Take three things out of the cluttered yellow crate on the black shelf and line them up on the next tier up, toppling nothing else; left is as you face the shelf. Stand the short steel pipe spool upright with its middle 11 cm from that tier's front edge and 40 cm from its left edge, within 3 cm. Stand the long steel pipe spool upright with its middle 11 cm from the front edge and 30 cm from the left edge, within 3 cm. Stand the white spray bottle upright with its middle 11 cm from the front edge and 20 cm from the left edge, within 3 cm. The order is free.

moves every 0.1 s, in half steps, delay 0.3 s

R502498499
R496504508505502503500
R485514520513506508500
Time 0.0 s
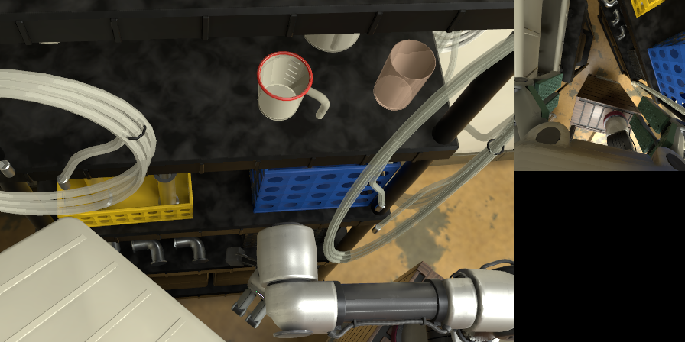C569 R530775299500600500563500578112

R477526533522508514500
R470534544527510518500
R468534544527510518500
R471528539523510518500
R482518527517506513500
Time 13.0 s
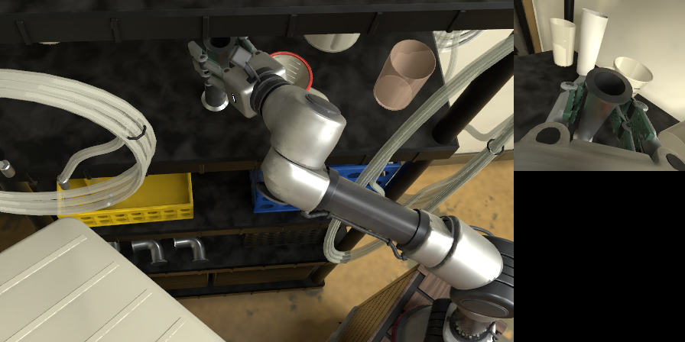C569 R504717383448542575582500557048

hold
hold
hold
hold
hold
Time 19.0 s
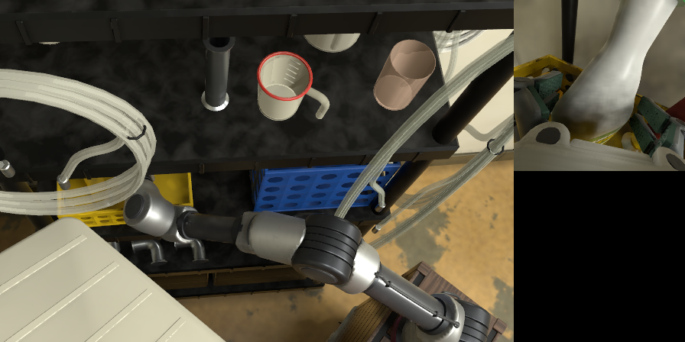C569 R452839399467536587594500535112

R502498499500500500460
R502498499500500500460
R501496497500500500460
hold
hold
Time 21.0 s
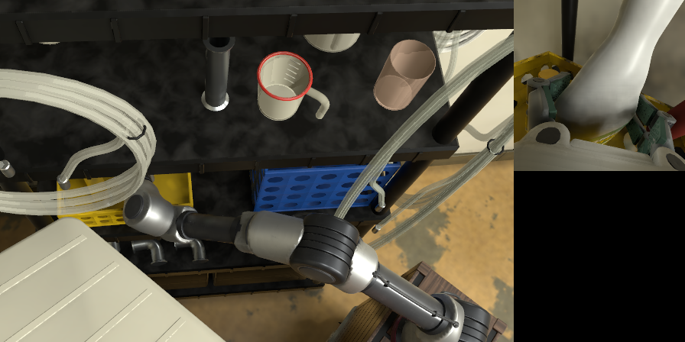C569 R452840399468537587594500535094

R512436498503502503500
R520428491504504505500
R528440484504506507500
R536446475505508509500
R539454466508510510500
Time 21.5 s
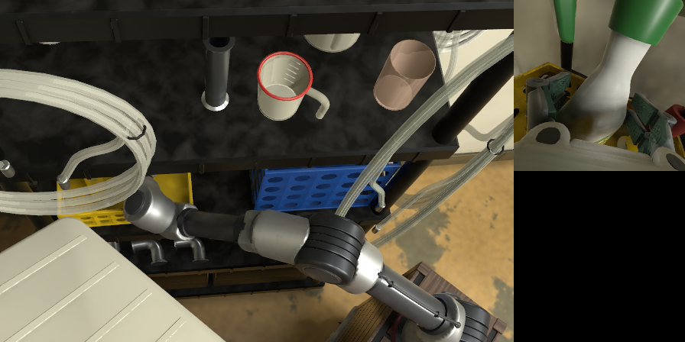C569 R453831399468535588594501534096

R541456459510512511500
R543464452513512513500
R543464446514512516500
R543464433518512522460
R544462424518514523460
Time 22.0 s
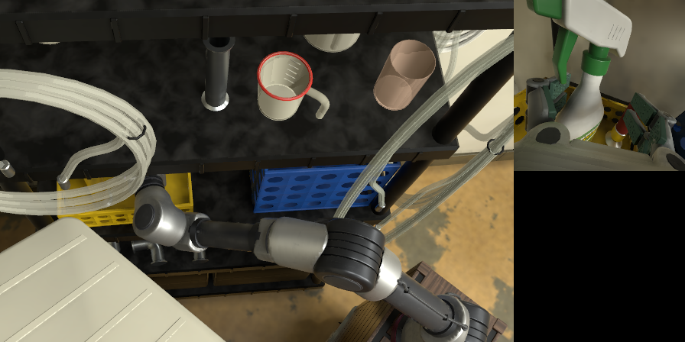C569 R462820392472527592596507527095

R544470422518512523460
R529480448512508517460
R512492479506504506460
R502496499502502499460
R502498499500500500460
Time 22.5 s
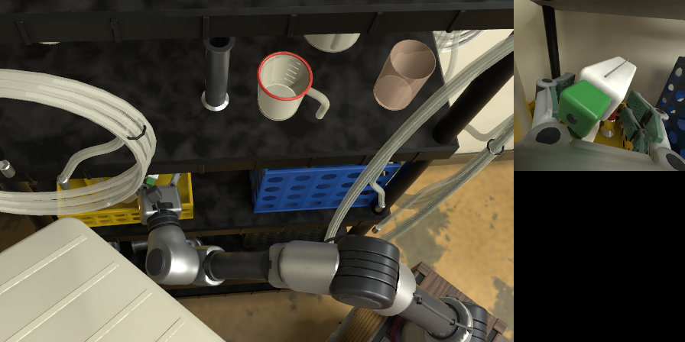C569 R473812374478508597596521520074

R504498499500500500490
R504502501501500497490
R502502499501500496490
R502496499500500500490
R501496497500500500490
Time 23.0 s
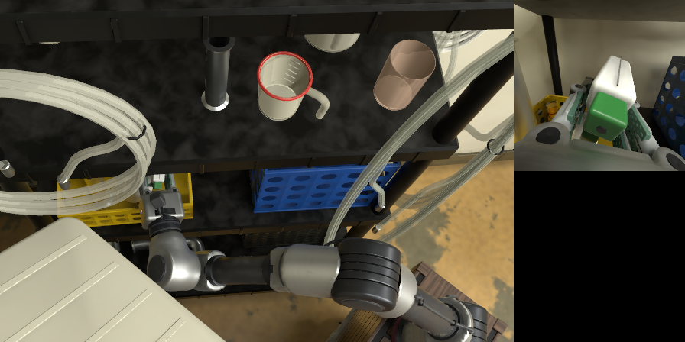C569 R473811374478507597595524520031

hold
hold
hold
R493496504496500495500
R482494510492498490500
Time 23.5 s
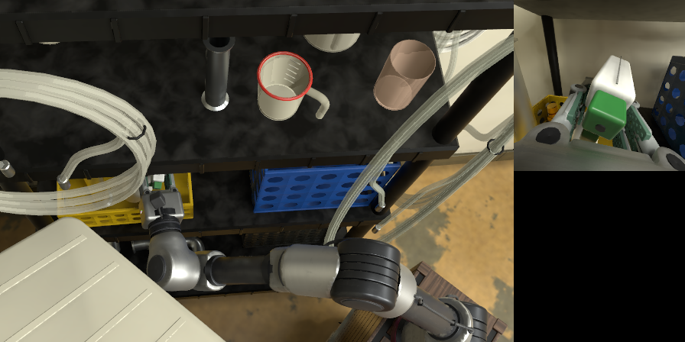C569 R473812374478507597595524519031

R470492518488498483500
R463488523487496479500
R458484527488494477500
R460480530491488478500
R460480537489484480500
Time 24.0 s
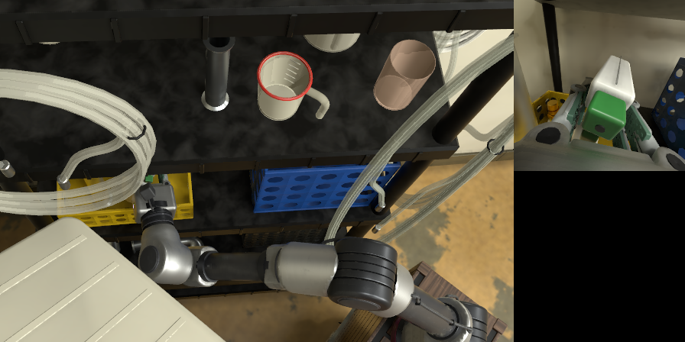C569 R467811377479517596597514519031

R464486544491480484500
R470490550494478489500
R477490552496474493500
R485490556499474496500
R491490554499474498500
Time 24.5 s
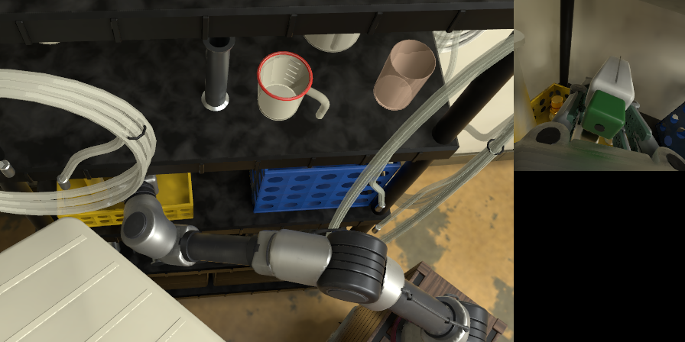C569 R458810386472529592596500529030

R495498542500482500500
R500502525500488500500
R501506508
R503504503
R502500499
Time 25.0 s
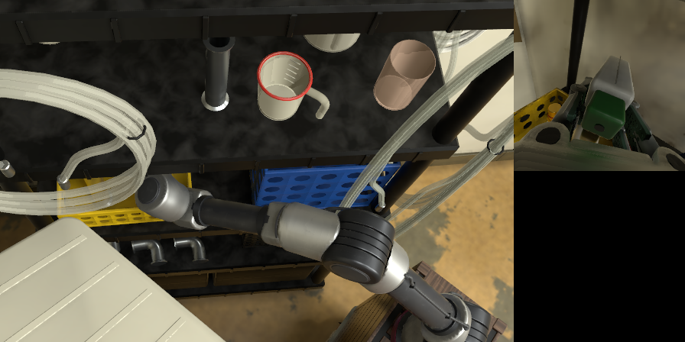C569 R453811399456531584588498547030

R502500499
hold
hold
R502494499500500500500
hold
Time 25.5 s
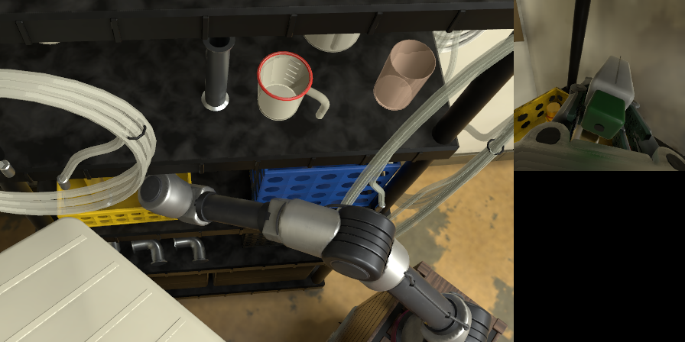C569 R454812400455530584588498548030

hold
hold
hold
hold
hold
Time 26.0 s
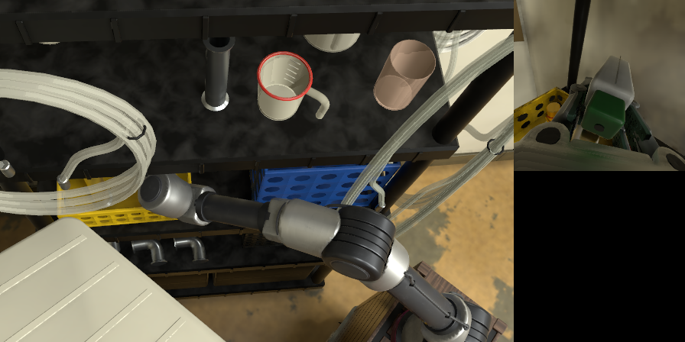C569 R454812400455530584588498548030

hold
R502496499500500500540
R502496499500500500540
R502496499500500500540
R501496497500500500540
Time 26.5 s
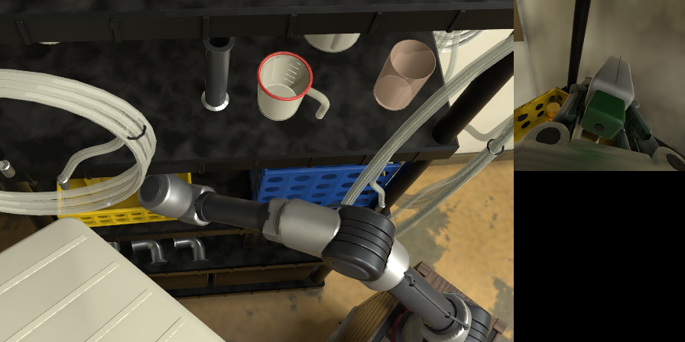C569 R454812400455530584588498548030

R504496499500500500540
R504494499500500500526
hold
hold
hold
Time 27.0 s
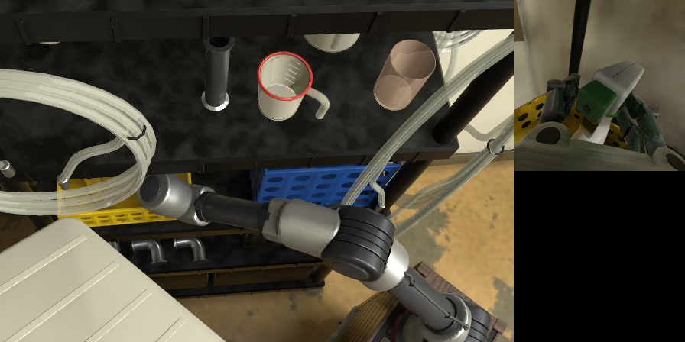C569 R454812400455531584588499548071

hold
R503496495
R506510485501502497500
R509526476499506498500
R507544477497510497500
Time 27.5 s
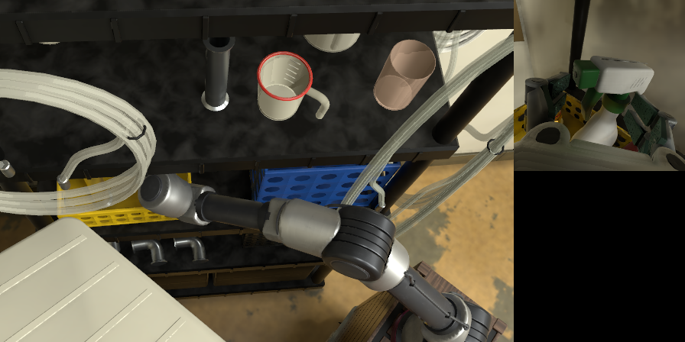C569 R454812399455531584588499548096

R506554485495512497500
R501556497493512498500
R500556506493512498500
R498550513493510498500
R499542515492508501500
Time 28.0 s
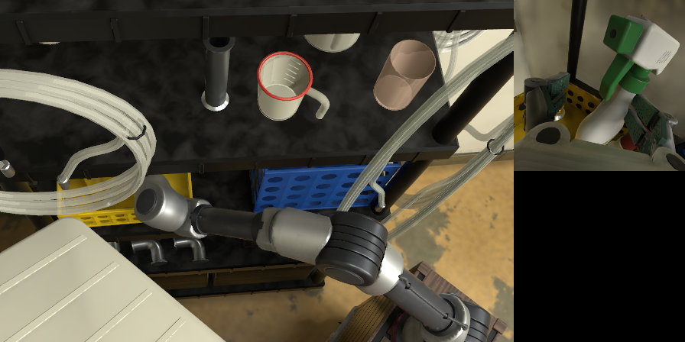C569 R455823396462535586591499541097

R499524511
hold
hold
hold
hold
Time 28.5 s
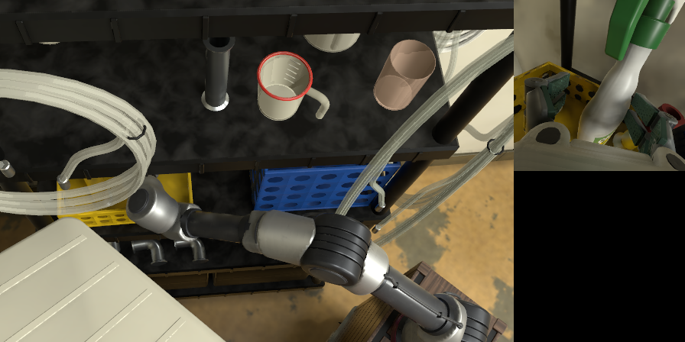C569 R454831398468538586594500535097

R513498500500508500496
R523502499500518500488
R523504501503524501500
R518506503503526501484
R514510504503528501500
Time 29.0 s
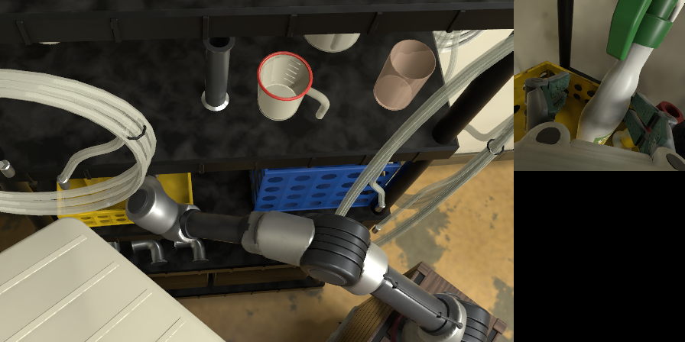C569 R456832398472539588595500530097

R511514503502528499500
R509518503504526499500
R509520501504522499500
R507520502503516501500
R505516503503512501500
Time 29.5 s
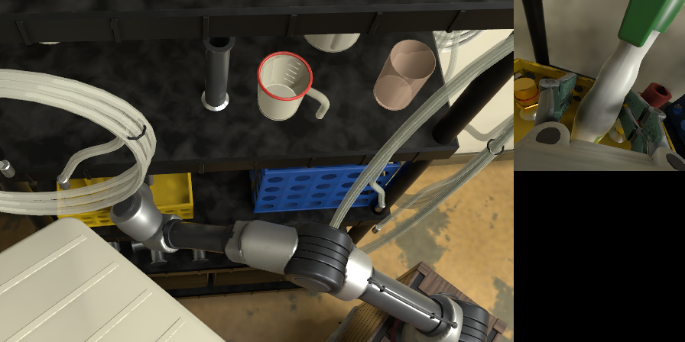C569 R459835399491537592600500510081

R503510503
hold
R502496499500500500500
R502496499500500500460
R502496499500500500460
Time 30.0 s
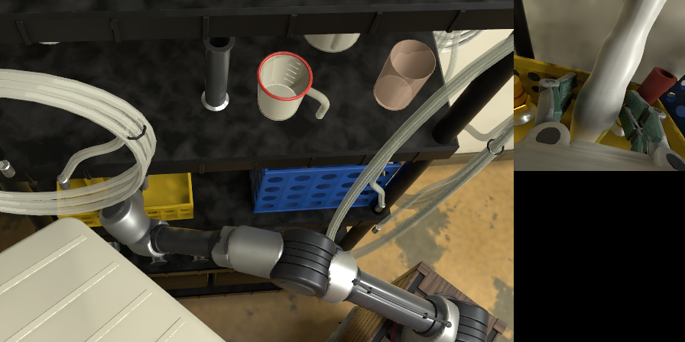C569 R460840400501536593600500499081

R502496499500500500460
hold
R504498499500500500460
R504498499500500500490
R502498499500500500490
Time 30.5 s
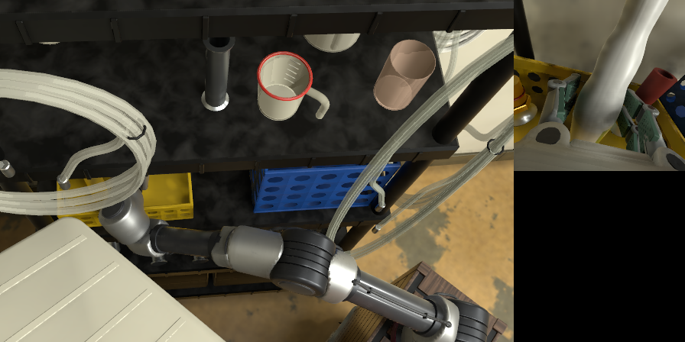C569 R460840400501536593600500499060

R502498499499500498490
hold
hold
hold
hold
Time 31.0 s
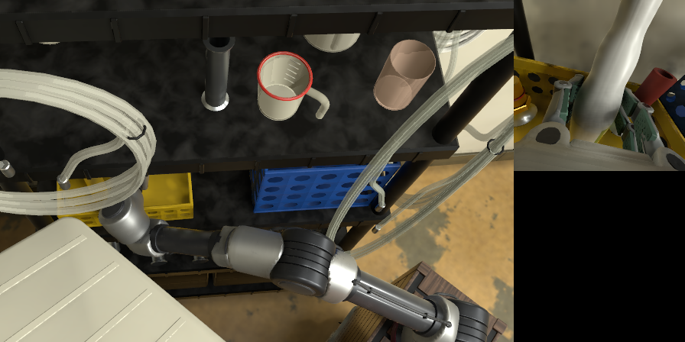C569 R460840400501536593600500499059

R502480499
R501462497
R501438497
R503430495
R507426483500496500500
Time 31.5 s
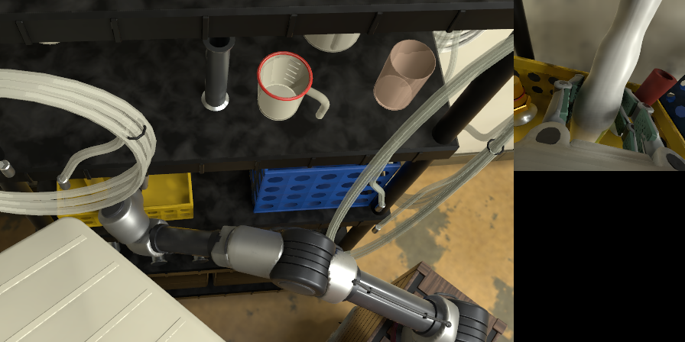C569 R460837400501537593600499499059

R512432466499490498500
R518438454500482494500
R521448449500476487500
R524456446501472483500
R527464447502470480500
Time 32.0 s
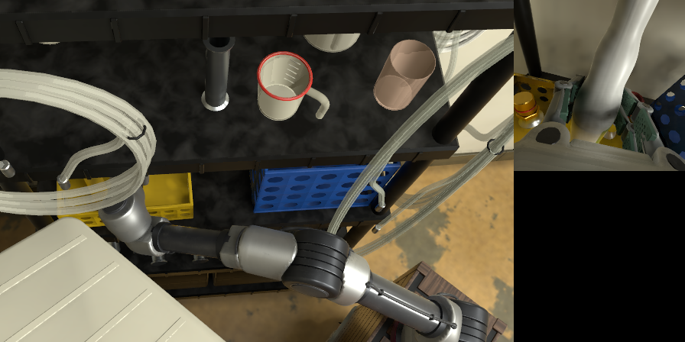C569 R461823396497537593600498504059

R527470449503468478500
R526476451503468476500
R526478451504470475500
R526480451507472477500
R527478449509472476500
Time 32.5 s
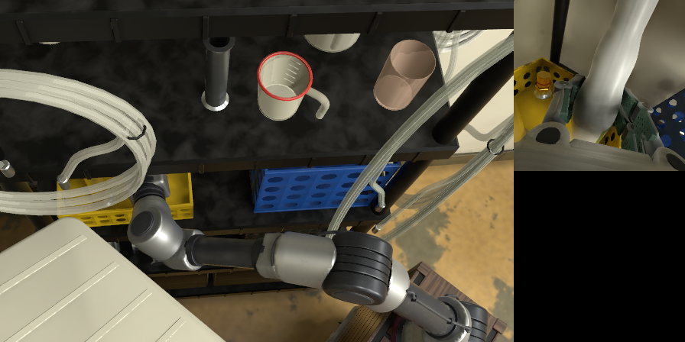C569 R467816383480538590594481529059

R528478446509472476500
R530478437509472476500
R531480429508472480500
R529484429506478487500
R526488439502484493500
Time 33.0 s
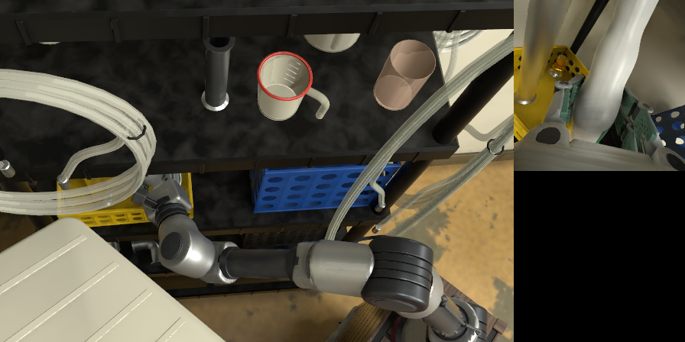C569 R473812370465538586577459549059

R520492447499488498500
R520490451498490501500
R519488456497492503500
R520482458494492506500
R520478460491494511500
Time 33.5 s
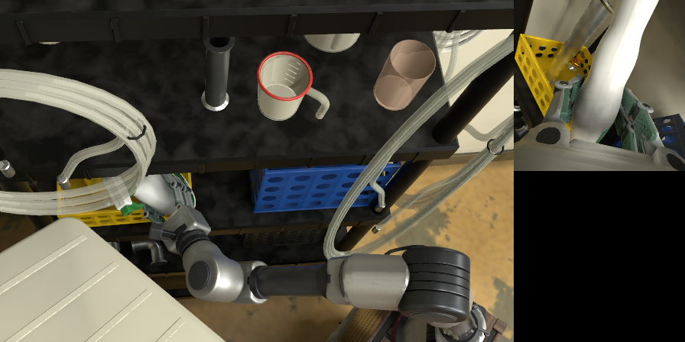C569 R479810354455539580564451560059

R522470463490496514500
R521464468488498515500
R518456473487500517500
R520450477487500517500
R520444479487500517500
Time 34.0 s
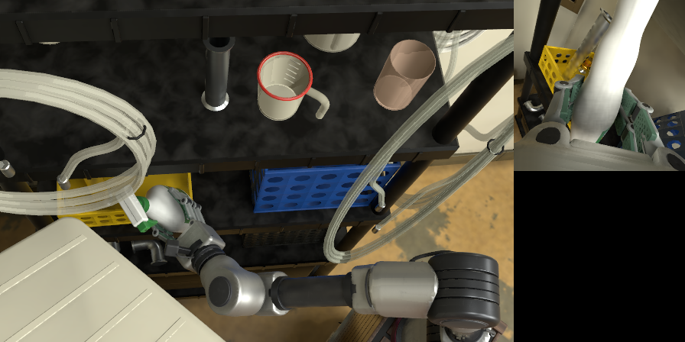C569 R484805343446541574564462567059

R523436480485500518500
R522436482487500517500
R513454487491500511500
R504478494
hold
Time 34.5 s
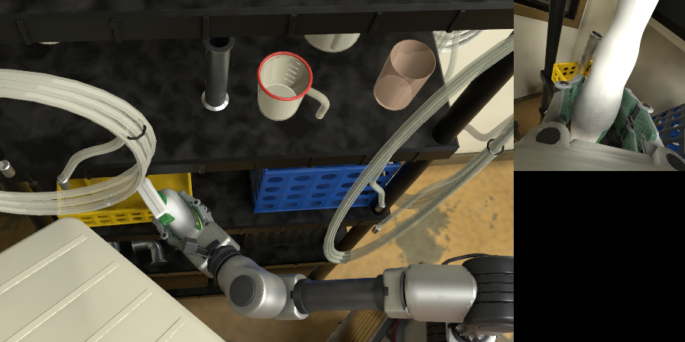C569 R489794338441542569568480571059

hold
R513468494498500507500
R520440491493498511500
R527410487490496514500
R525398485490496514500
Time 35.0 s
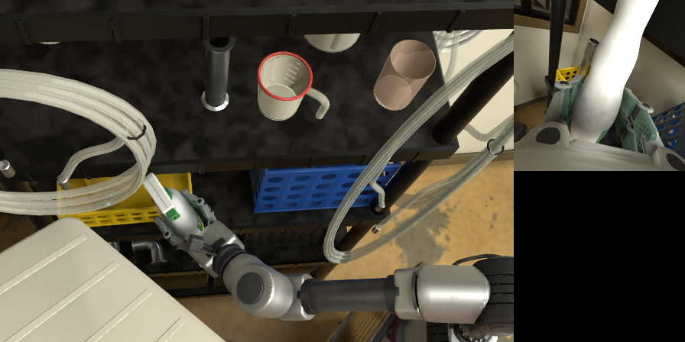C569 R490790337439542568569485571059

R524386484492494513500
R520384485494492513500
R517382488495490510500
R514382491497490509500
R511380494497488509500
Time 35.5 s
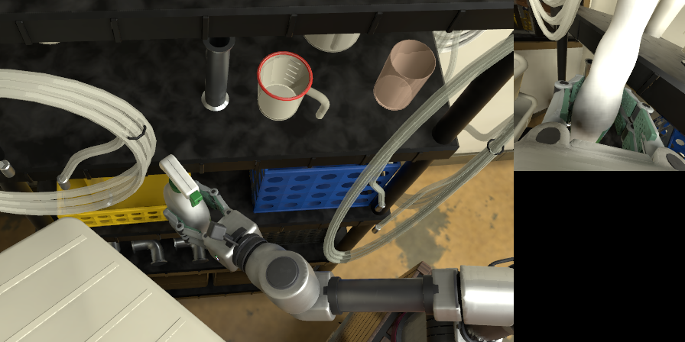C569 R495765334432540561566499575059

R508382499496488508500
R505380509498488507500
R502384518498488507500
R497402541500490506500
R489424561501490504500
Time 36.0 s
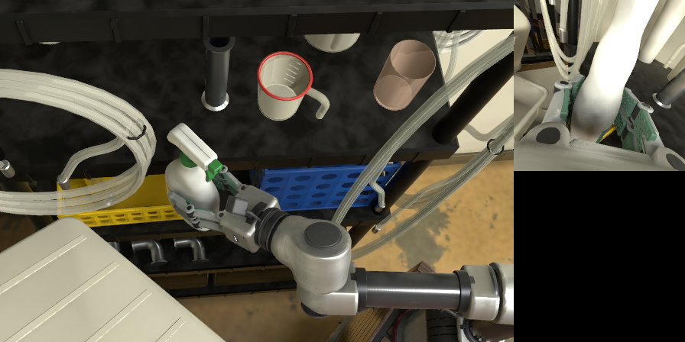C569 R497737334423539551557506582059

R477452577505492503500
R467470578507494502500
R453484575506496500500
R440490566504494499500
R429496558504492499500
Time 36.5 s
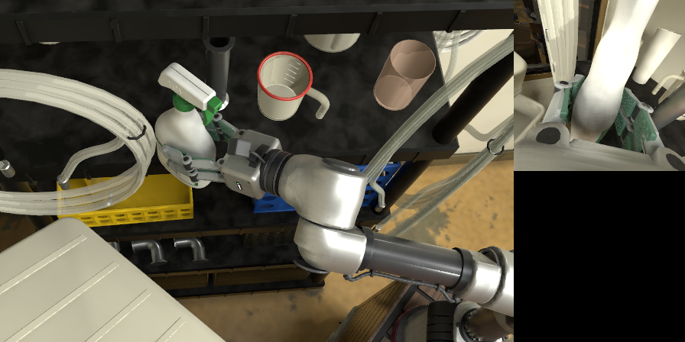C569 R493721349418537544550506587059

R423498553504492501500
R418500551505492503500
R411502551503490503500
R409510549503490503500
R412516546504490505500
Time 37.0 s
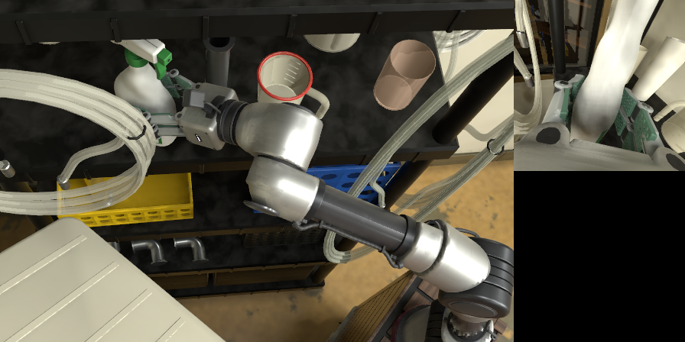C569 R476721363416538540544503590059

R432524535502490506500
R453530524
R478528511501498504500
R494524502
R506516498
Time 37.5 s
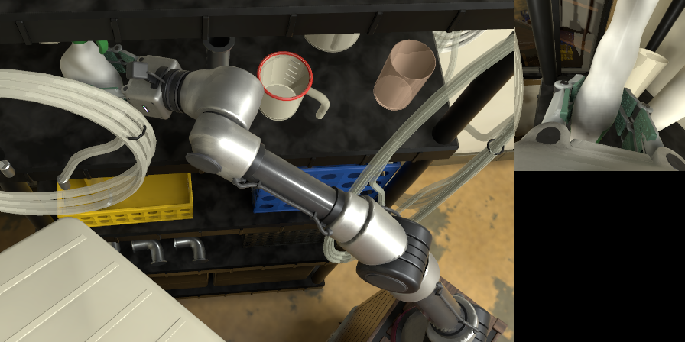C569 R455727374412536532536503593059

R508512497
R505504496
hold
hold
hold
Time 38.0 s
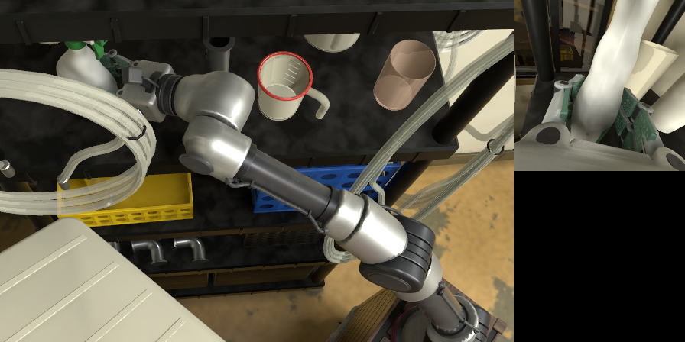C569 R453733376412535532535503594059

R504494499
hold
hold
R503494497503500501500
R504494499
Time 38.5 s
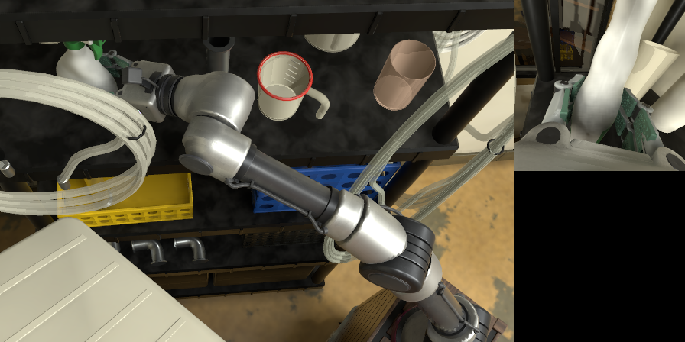C569 R453733376412535532535503594059

R504494499500500500500
hold
hold
R503494497501500502528
R503496497
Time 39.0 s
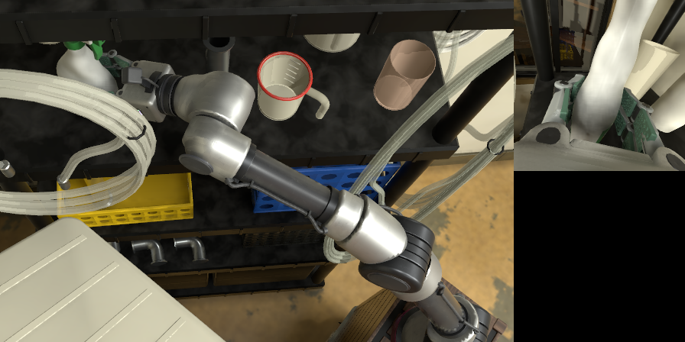C569 R453733376412535532535503593059

hold
hold
R502498499
hold
hold
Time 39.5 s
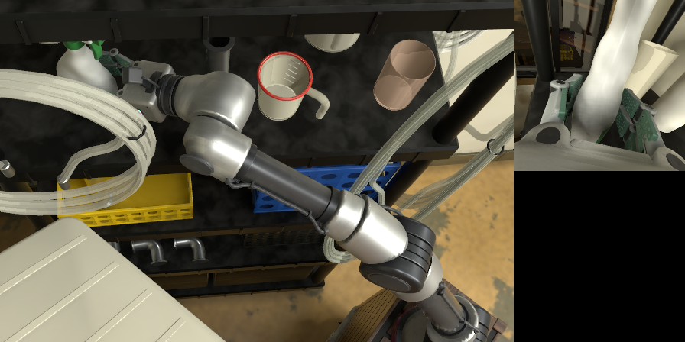C569 R453732375412535532535503594075

R513496494
R527492487
R542482482500498500500
R549480482500498500496
R559482476499500498500
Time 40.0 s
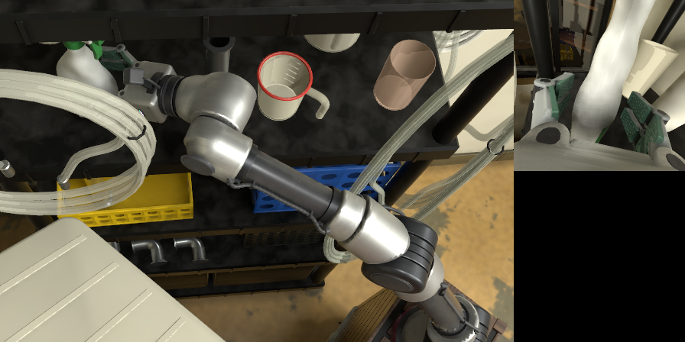C569 R454733375412535532535503593087

R573486467501504496488
R586500454502506493500
R592518446504510488500
R587536437506512485500
R577544426507512483500
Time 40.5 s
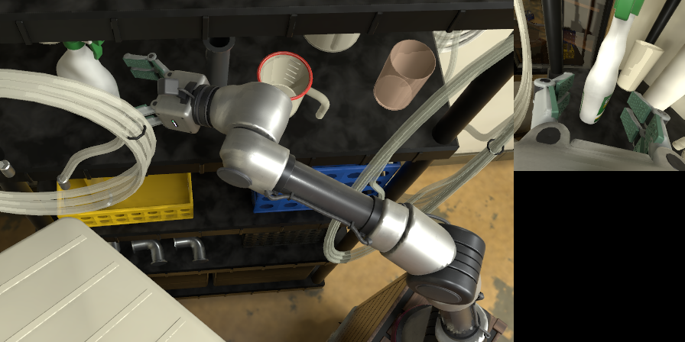C569 R469729369413536533536502593084

R556546416508512485500
R537542410508512487500
R515542413507510489500
R499540422504510492500
R485548435503512495500
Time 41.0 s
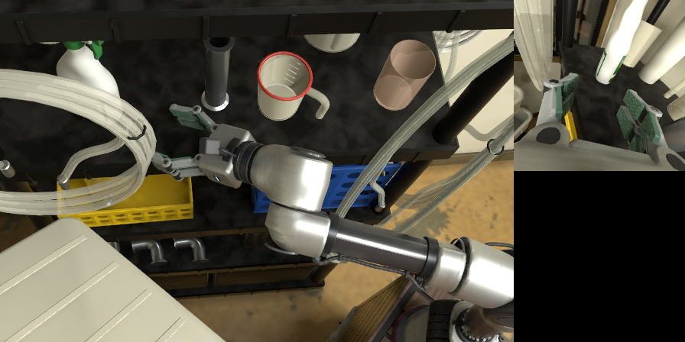C569 R488741349422543545546491588075

R477556451501512497500
R470570468500514500500
R466578480501514502500
R461588490501514502500
R458596499499514504500
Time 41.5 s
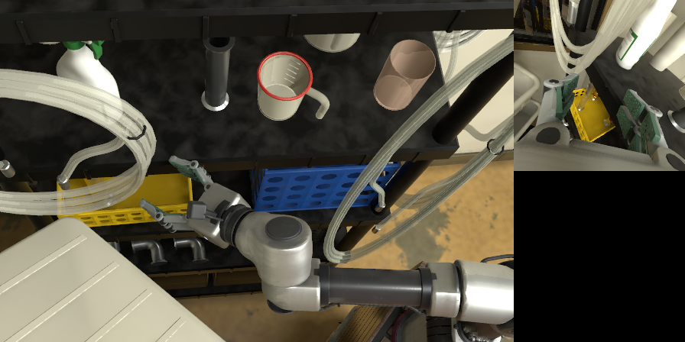C569 R485752335428545553554487583075

R455602511498514507500
R456602519498514507503
R456600527500514506500
R456596534501512508509
R458596537499512509500
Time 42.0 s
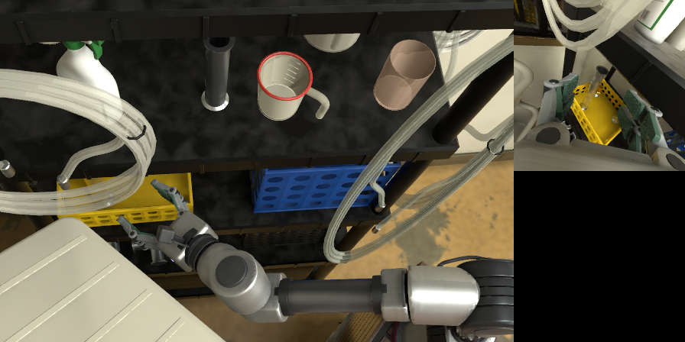C569 R473779335435542563566490574075

R458596539499512509500
R460594537499512511500
R461590536500510513500
R468576530499508511500
R475560525501506508500
